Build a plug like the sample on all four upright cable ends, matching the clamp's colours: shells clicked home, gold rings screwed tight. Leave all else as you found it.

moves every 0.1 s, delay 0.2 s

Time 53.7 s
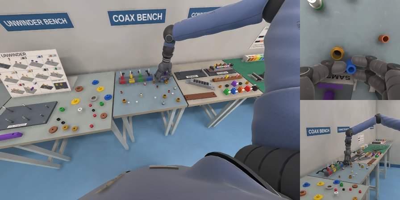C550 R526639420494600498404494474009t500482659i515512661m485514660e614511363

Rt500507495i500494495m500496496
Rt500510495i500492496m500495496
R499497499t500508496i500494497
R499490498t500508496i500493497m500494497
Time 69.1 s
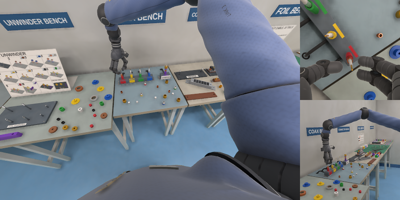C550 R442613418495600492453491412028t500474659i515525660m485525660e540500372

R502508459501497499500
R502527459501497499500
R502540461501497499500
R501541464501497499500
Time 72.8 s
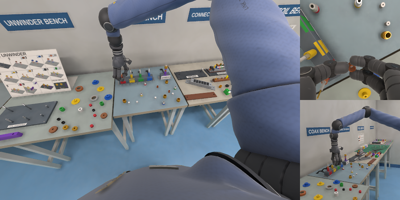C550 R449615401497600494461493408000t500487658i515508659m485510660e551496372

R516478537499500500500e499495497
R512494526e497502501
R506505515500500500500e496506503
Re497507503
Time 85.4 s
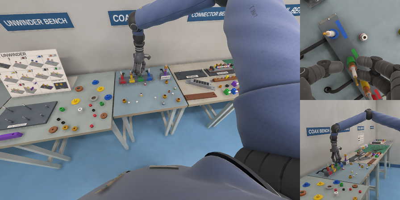C550 R479624425497600491462491408027t500474659i515523660m485524660e568501373

R504460496501517500500i500499500
R511454492501517499500e518482489
R525467483500517499500e532486488
R538486474500518499500e548496488
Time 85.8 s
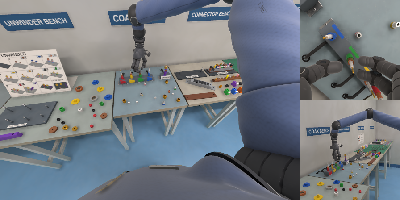C550 R480615425495600493447491416029t500474659i515525660m485525660e572497371

R547502469500518499500
R548510468500517499500
R545515469500517499500
R544518470500517499500e550517488
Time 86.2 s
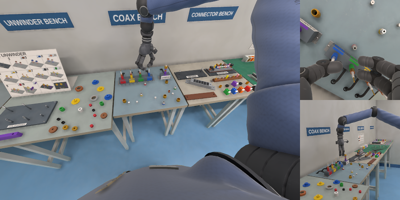C550 R494607416494600496427493432028t500474659i515524660m485525660e591493365

R543520470499517499500e547516486
R543521470499517499500e546517485
R542524471500518499500e545520484
R541525472500518499500e542522484
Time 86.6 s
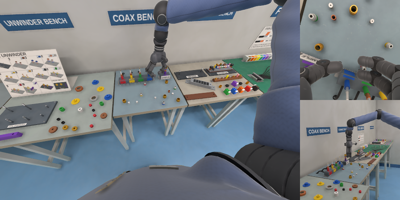C550 R513614404494600498413494452028t500474659i515524660m485525660e612499360

R538527474500518499500e538523485
R532526478500517499500e532521487
R521522485500517499500e519518493
R511516491499516499500e511513497
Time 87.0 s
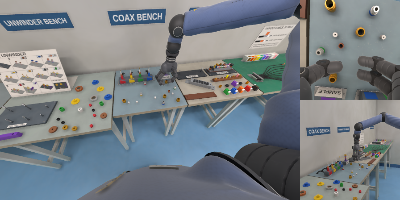C550 R530625393495600499403495476028t500474659i515524660m485525660e629507353

R505508495499511499500
hold
hold
hold
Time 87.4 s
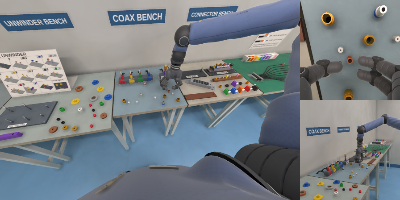C550 R536633388495600500400495497028t500474659i515524660m485525660e635512351

R499506499t500504500i500496500m500496500
R500513499t500505500i500495500m500495500
R500516499m500495500
R500514499t500503500i500495500m500495500
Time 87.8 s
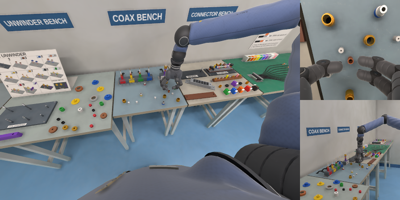C550 R536634388496600500400496498027t500475659i515524660m485524660e635513351

R499510499t500503500i500495500m500495500
R499506499t500503500i500495500m500495500
R499503499t500504500i500495500m500495500
Rt500504500i500495500m500495500
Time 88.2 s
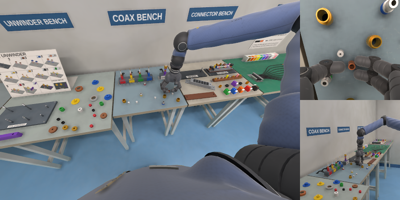C550 R537640388496600500400496498016t500480659i515517660m485518660e634516352

Rt500504500i500495500m500495500
Rt500504500i500495500m500495500
Rt500504500i500495500m500495500
Rt500500499i500500499m500500499
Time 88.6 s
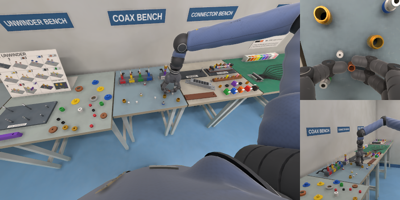C550 R537641388496600500400496498005t500484659i515512660m485512660e634517353

Rt500502497i500499498m500499498
Rt500504497i500498498m500498498
R499497499
R499488499i500496499m500497499
